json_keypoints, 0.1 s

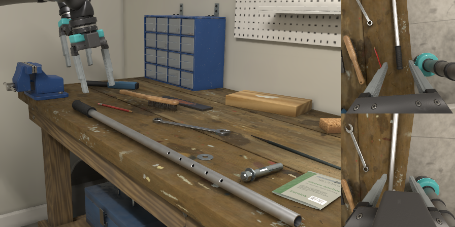R 511 -4 135, 20 3 -98, -69 -70 -16, 65. L 370 207 163, 24 -23 -94, -70 -71 0, 60. Camera 895 -1005 332, -18 95 -25, 98 19 1
{"right": {"points": [487.2, -6.7, 252.9, 540.4, 26.1, 142.0, 481.7, -33.3, 128.6]}, "left": {"points": [341.3, 234.6, 276.4, 341.8, 178.2, 163.2, 398.0, 235.1, 163.4]}}

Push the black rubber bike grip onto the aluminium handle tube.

{"right": {"points": [480.4, -14.5, 265.1, 532.8, 18.2, 153.9, 474.1, -41.2, 140.9]}, "left": {"points": [341.5, 234.5, 276.4, 342.0, 178.2, 163.1, 398.2, 235.2, 163.4]}}
